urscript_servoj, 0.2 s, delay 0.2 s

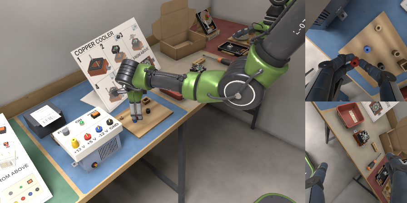R joints -14 -3 116 20 -113 31, 491 -79 214, 57 14 -81, 80 -30 51, 126, tips 0 -75 146, 12 74 147, -12 74 147. L joints 26 18 68 35 -70 110, 572 401 70, -4 3 -100, 81 -59 -5, 6, tips 0 13 144, 12 -12 147, -12 -10 146. Torso joints 822. Base. Camera -64 722 703, 66 -41 -63, -57 -82 -7
servoj([-0.2518, -0.0464, 2.0333, 0.3477, -1.9637, 0.5474]) # right
rq_move(0) # right
set_thumb([0.000, -0.075, 0.146]) # right
set_index([0.012, 0.074, 0.147]) # right
set_middle([-0.012, 0.074, 0.147]) # right
servoj([0.4512, 0.3134, 1.1878, 0.6030, -1.2228, 1.9265]) # left
rq_move(242) # left
set_thumb([0.000, 0.013, 0.144]) # left
set_index([0.012, -0.012, 0.147]) # left
set_middle([-0.012, -0.010, 0.146]) # left
set_torso([0.822])
set_base([0.000, 0.000, 0.0000])

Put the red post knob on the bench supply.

rq_move(255) # left
set_thumb([0.000, 0.006, 0.142]) # left
set_index([0.012, -0.004, 0.144]) # left
set_middle([-0.012, -0.005, 0.144]) # left
set_torso([0.826])
set_base([0.000, 0.000, -0.0006])
